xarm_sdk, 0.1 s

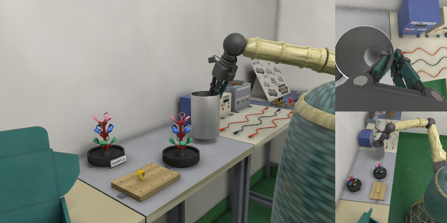R 655 -514 1027, 45 -19 -87, -34 -94 3, 10. Camera 41 515 1261, 63 -73 -26, -76 -65 -2
arm.set_servo_cartesian([655.2, -513.9, 1026.9, 177.9, -29.0, -18.8])
arm.set_gripper_position(78)

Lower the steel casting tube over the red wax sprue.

arm.set_servo_cartesian([653.5, -507.6, 1076.7, 178.7, -29.8, -18.5])
arm.set_gripper_position(0)
